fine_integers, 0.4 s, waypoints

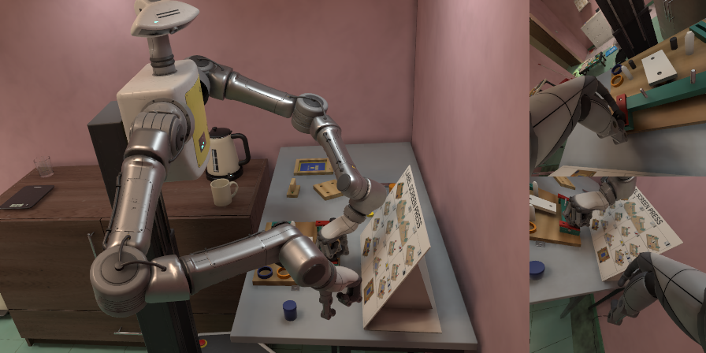R 465 -442 151, 0 0 -100, 74 67 0, 17, tips 16 27 122, 17 75 123, 7 47 80, -11 43 71. L 478 -131 60, 0 -1 -100, 98 22 -1, 9, tips 17 -33 122, 18 -68 123, 7 -49 67, -11 -47 60. Base. Camera 399 -1259 922, -7 89 -45, 99 3 -11
46507,-44208,15072,12695,28711,-57,1721,1590,2737,12184,1732,7462,12324,685,4692,7989,-1072,4342,7125,47838,-13122,6034,19621,24508,-130,934,1682,-3309,12200,1815,-6805,12318,717,-4921,6714,-1062,-4654,6045,0,0,0

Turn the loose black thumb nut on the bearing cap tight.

46476,-44188,15105,12692,28707,-50,1716,1650,2803,12179,1691,7465,12321,685,4694,8000,-1069,4342,7081,47802,-13170,6004,28544,13178,15,0,1782,-4709,11700,2015,-5505,11718,717,-4919,6800,-1061,-4662,6047,-8,-3,2
